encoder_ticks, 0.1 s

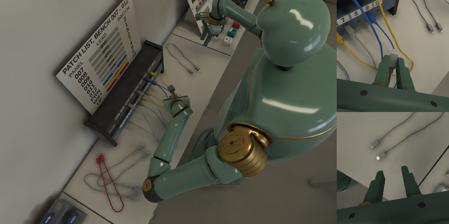R joints 10 47 4 126 113 -137 36, 375 -340 175, 17 18 -97, 70 -71 -1, 33. L joints 49 41 -79 132 43 -70 58, 371 26 141, 44 -55 -71, -79 -62 -1, 14. Torso joints 374. Base. Camera 165 437 998, 21 -35 -91, -88 -47 -2
2164,2578,2094,3479,3336,492,2455,33,2605,2517,1148,3551,2538,1249,2711,14,374,0,0,2048

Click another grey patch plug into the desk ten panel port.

2164,2578,2094,3479,3336,492,2455,33,2591,2516,1189,3571,2533,1145,2833,0,374,0,0,2048
